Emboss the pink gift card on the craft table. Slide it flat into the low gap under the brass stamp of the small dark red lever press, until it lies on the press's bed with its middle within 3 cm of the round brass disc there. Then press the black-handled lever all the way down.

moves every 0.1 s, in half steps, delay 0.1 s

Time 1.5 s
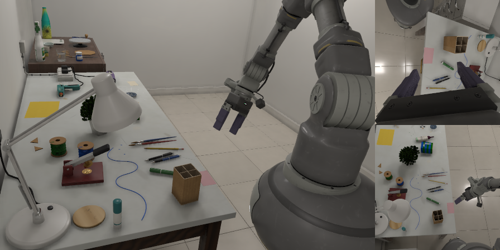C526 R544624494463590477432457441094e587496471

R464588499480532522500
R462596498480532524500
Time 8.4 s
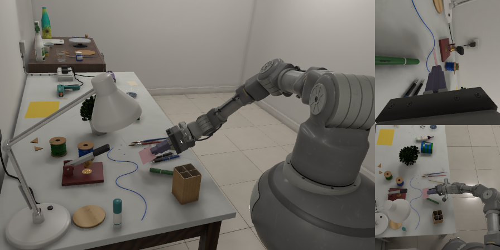C526 R480656503415543471459410486000e576569488

R381518465
R405518465
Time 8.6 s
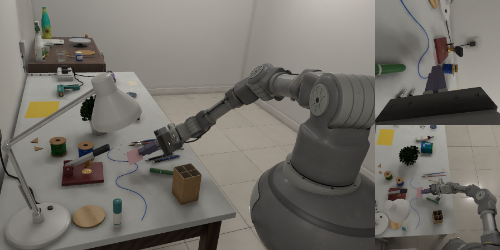C526 R466657500413541472461409487000e568573486

R430514471
R462510482
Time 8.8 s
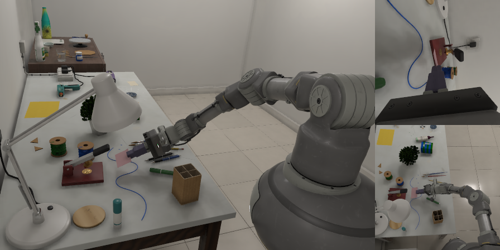C526 R456659497413541472461409488000e561576484

hold
hold
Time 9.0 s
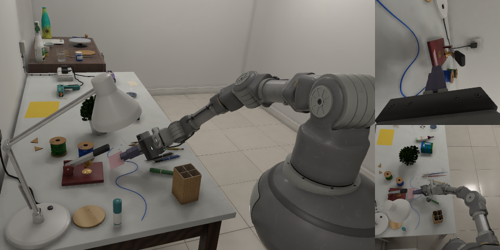C526 R452660495413541472461409488000e558578482

hold
R488504495
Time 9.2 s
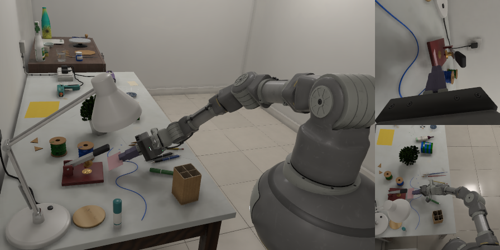C526 R451660494413541473461409488000e557578482

R477508490
R460512482
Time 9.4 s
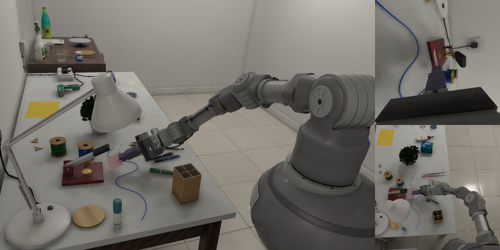C526 R451660494413541473461409488000e557578482

R450514479
R442516476
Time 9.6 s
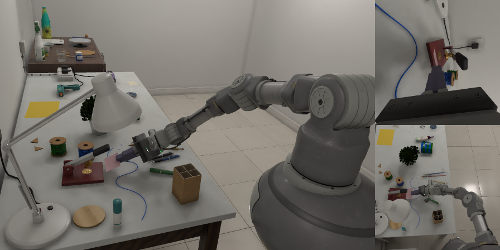C526 R448661493413541473461409488000e554580480

R440516476
R442512480
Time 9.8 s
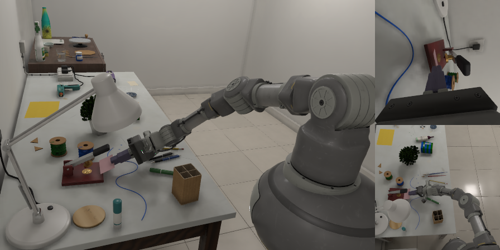C526 R443663491413541473461409488000e550582477

R447508483
R457504488
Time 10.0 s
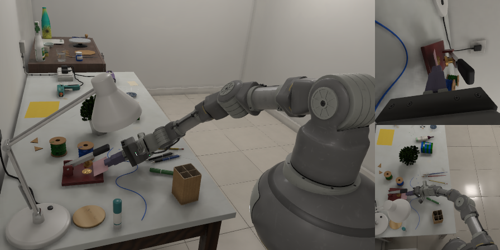C526 R439664489413541473461409488000e545585474

R471504489500502500512
R484502495
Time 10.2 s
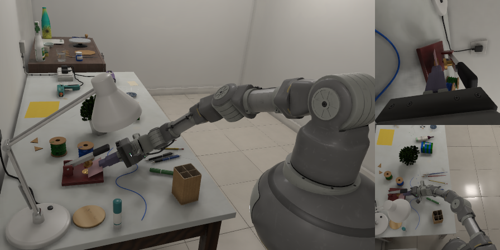C526 R434664487413541473461409488000e541586471

hold
hold
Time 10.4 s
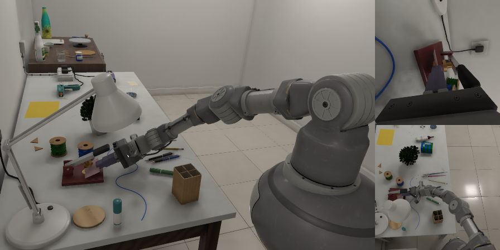C526 R432665487413541473461409488000e540587469

hold
hold
hold
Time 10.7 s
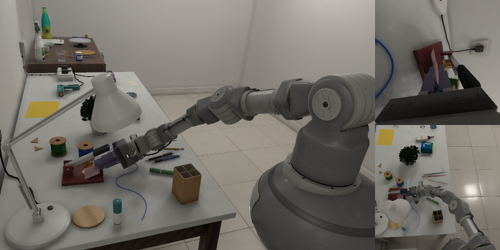C526 R432665487413541473461409488012e540587469

R502500500
R506502503
R510502503
R512502503
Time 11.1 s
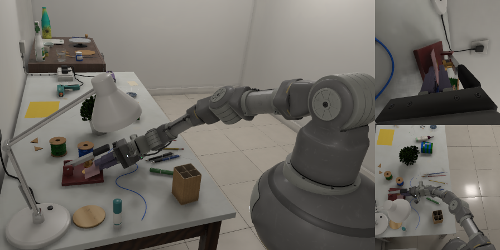C526 R432665487413541473461409488012e540587469

R516502504
R520500506
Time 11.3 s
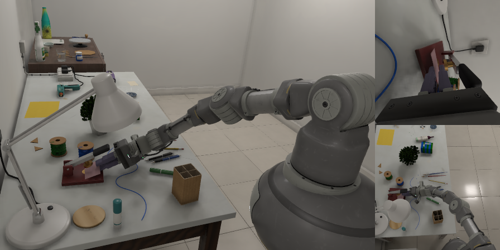C526 R433665487413541473461409488012e540587470

R533496509
R547488512
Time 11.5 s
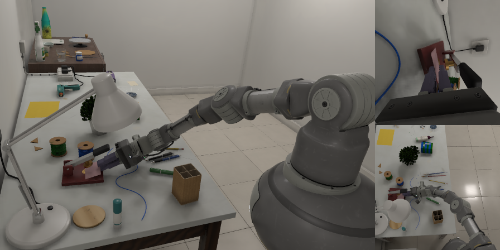C526 R434666488413541473461409488012e542587471

R564466520503500494500
R570444521503500488494
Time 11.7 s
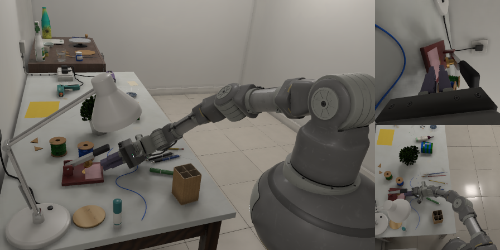C526 R438665489413541474461409488012e545585474

R555416517506498480500
R531400507506498476488
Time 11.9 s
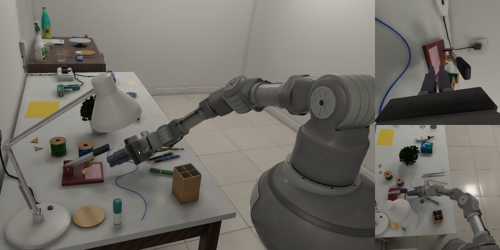C526 R444661491413543474459410487012e552579479

R502390498507498473500
R481396492507498473500
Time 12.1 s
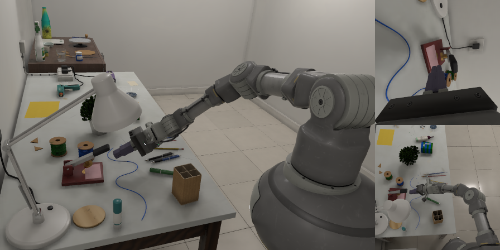C526 R447653492416549475453413485000e555567483

R449426485506498474500
R426462479506500478500
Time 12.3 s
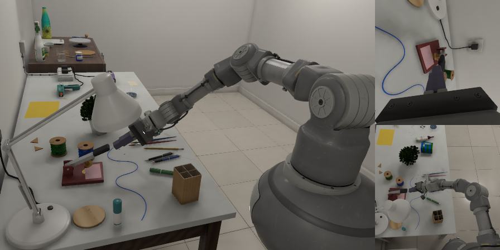C526 R447644491421556476446417483000e552554484

R426498477503500486500
R445516483
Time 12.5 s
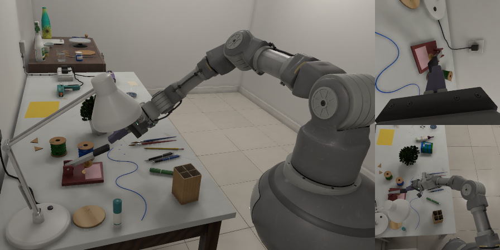C526 R441639490425562477441422482000e544547480

R473518491
hold
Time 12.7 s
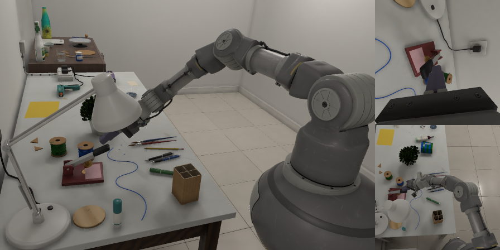C526 R435640488427564477439423481000e538547476

hold
hold
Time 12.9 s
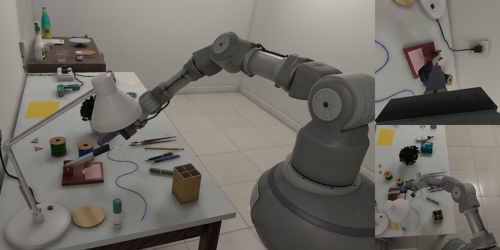C526 R434642487427564477438423481000e536549475

hold
R504510500
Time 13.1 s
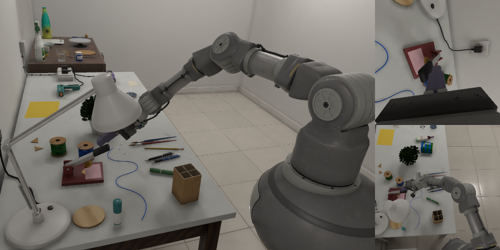C526 R434642487427564478439423481000e536549475

R506520503
R512534503
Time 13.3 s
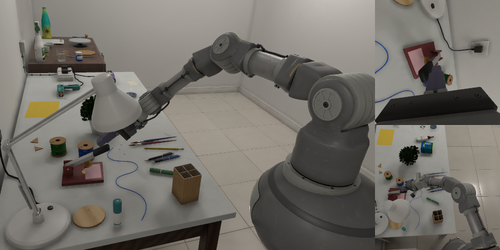C526 R434643487427564478439423481000e536549475

R516540505
R518546504
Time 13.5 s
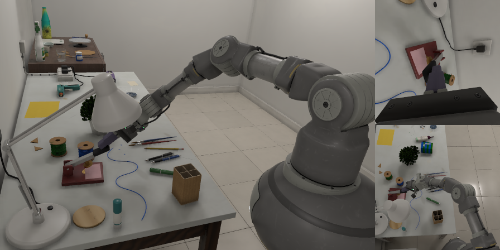C526 R435645488427564478439423481000e537551475

R522556504
R518562504
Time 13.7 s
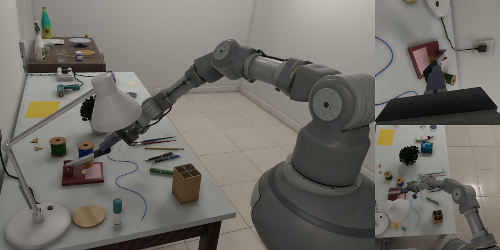C526 R436648488426563477440423481000e537554476

R516564504
R510566501
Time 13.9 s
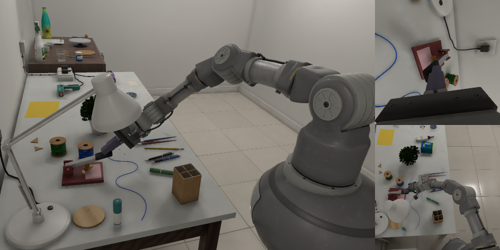C526 R437651489426563477440422481000e538558476

R508566501
R504558500
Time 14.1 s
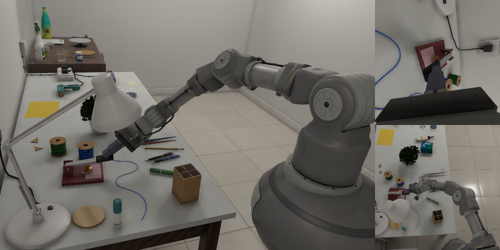C526 R438655489425562477441422481000e539561476

R502552500
R500544500
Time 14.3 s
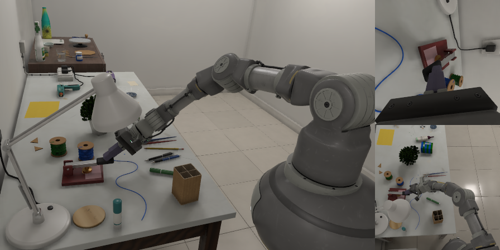C526 R439657489425562477441422481000e539564476

R500542500
R500540500
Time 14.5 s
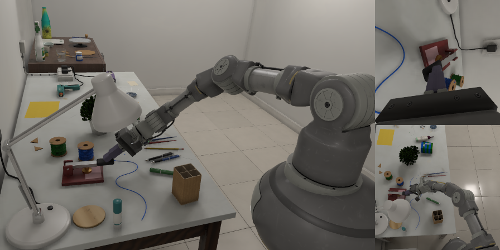C526 R439659489425562477441421481000e539566476

R500542500
hold
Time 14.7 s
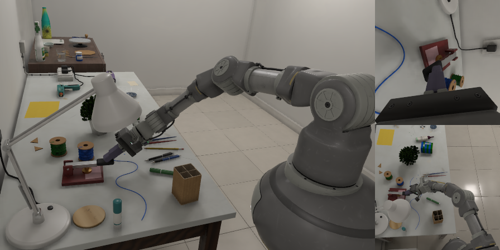C526 R439659489425562477441421481000e539566476

R498542500
hold
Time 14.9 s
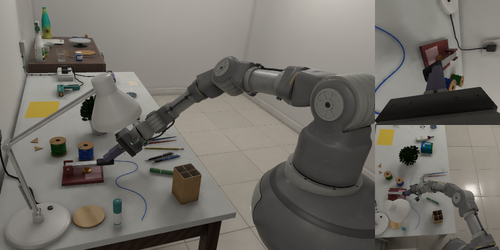C526 R439659489424561477442421482000e539567476

hold
R500542498
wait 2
R500524498
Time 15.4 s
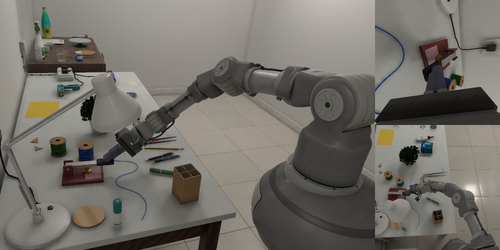C526 R439659489424561477442421482000e539567476

R500506498
R498486496
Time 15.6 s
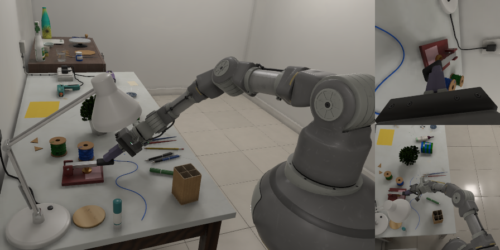C526 R439659489424561477442421482000e539567476

R494470495
R490466495
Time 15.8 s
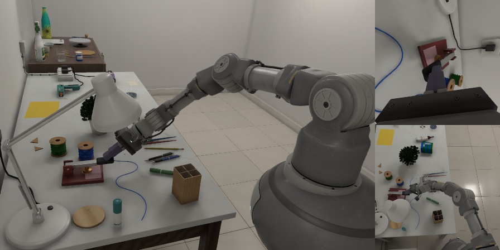C526 R438656489425562477441422482000e539563476

R489462493
R485460493
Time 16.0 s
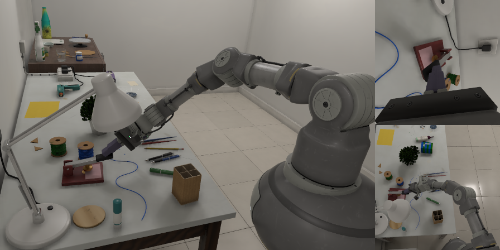C526 R438652489425562477440422482000e539559477

R483456492
R492446497
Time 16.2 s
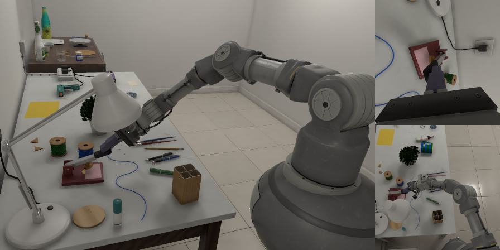C526 R436647488425563478440422481000e538555477

R507434507500498496512
R540428524
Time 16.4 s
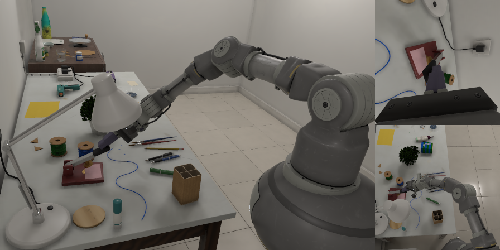C526 R435644488426564478439423481000e537551476

R573444539500500500540
R593464553500500500540
